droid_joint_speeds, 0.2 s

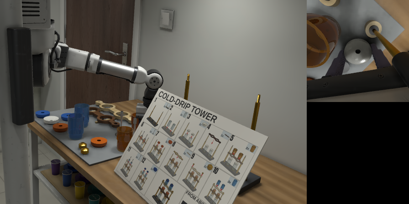R joints -48 85 102 95 96 78 97, 765 5 28, 0 -1 -100, 58 -82 0, 57. Torso joints 685. Base. Camera -218 -710 548, 77 56 -30, 60 -79 8

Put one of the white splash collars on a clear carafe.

[-0.02, 0.10, -0.09, 0.06, -0.10, 0.08, -0.01, 0.57, 0.000, 0.000, 0.000, 0.00]
